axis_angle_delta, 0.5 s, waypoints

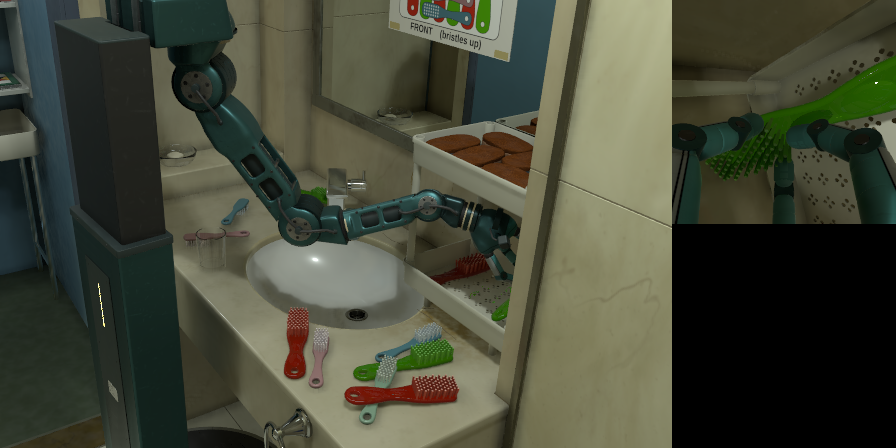R 522 -488 148, 45 -51 -73, -31 68 -66, 29, tips 0 -29 152, 10 6 146, -25 14 152. Base. Camera -583 -1216 855, 57 70 -43, 78 -63 3

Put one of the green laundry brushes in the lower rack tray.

position: 0.0 -2.1 -3.7; rotation: 0.41 0.78 -0.47 12.4; gripper: 1.5; thumb: 0.0 1.3 -0.5; index: 0.0 0.0 0.0; middle: 1.7 -1.0 -0.7
base: 0.0 0.0 0.0
